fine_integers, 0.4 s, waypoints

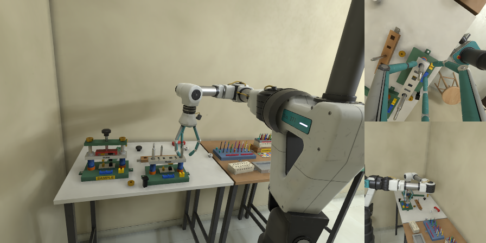R 326 -361 131, 1 -2 -100, -33 94 -3, 49, tips 0 -32 199, 27 15 199, -26 15 199. Base. Camera 321 417 515, 4 -96 -28, -99 -7 10
32587,-36107,13103,-5301,30886,-412,4947,0,-3243,19938,2663,1522,19909,-2617,1531,19939,0,0,0

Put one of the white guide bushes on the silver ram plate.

21310,-43513,10092,-5498,30882,-182,2310,0,-1725,19639,987,534,19507,-938,508,19536,-6,-5,2
